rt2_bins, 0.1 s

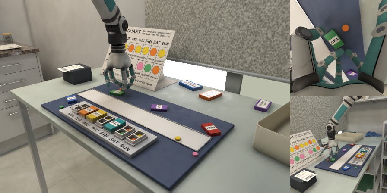R 647 255 55, 1 -1 -100, 35 -94 1, 63, tips 0 -66 146, 112 -37 130, 16 22 146, -15 21 147, 7 2 133. Base. Camera 151 -470 383, 61 69 -40, 75 -66 -1

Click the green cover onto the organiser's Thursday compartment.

0 128 128 125 128 128 128 154 128 128 128 128 128 128 128 128 128 128 128 128 128 128 128 128 128 128
